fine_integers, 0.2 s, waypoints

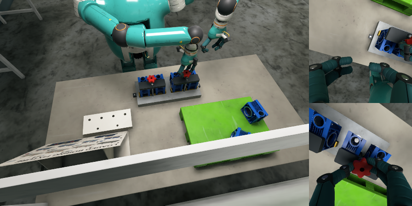R 385 229 162, 0 0 -100, -53 85 0, 28, tips 0 -21 143, 12 21 145, -12 26 146. L 304 380 223, 0 0 -100, 26 -97 0, 33, tips 0 26 129, 12 -25 131, -12 -24 130. Base. Camera 917 -20 822, -50 7 -87, 17 99 -1
38486,22899,16201,-8611,30210,-32,2768,0,-2114,14332,1151,2104,14489,-1152,2625,14601,30358,38008,22266,-31130,-4117,-71,3335,0,2599,12896,1152,-2471,13050,-1151,-2422,13032,0,0,0

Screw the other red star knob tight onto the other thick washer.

38763,23048,16301,-1047,31401,-33,1295,0,717,12924,1152,-17,13662,-1152,-461,13503,30452,38080,22140,-31134,-4120,-31,3304,0,2607,12894,1151,-2484,13045,-1152,-2432,13024,29,14,-4
